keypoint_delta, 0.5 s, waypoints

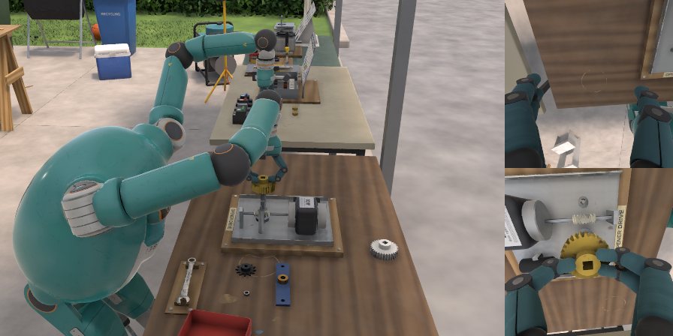R 28 681 1320, -6 100 1, -100 -6 7, 24, tips 0 -24 129, 12 17 130, -12 18 131. L 42 591 1666, 0 100 0, -21 0 -98, 126, tips 0 75 145, 12 -74 147, -12 -74 147. Base. Camera 829, 0 44 90, 100 0 0

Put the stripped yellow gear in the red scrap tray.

R490470459486499497517501505t500512494i500490495m500489495 L500500500 B500500500
